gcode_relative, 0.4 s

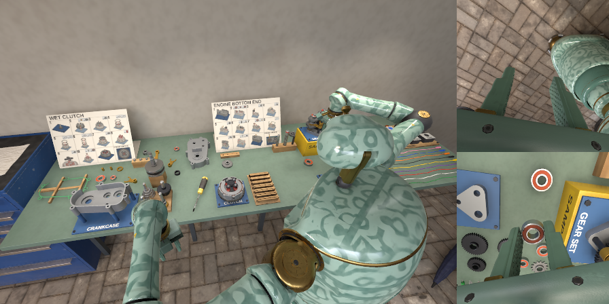R 295 -481 217, 1 -2 -100, 97 -25 1, 26. L 377 402 170, -10 -3 -100, -21 -98 5, 44. Base. Camera 34 467 865, 54 -52 -67, -70 -71 -1

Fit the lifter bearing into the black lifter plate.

T1 G91 G1 X67.5 Y82.9 Z-0.9 A0.3 B0.3 C18.4 S0.0
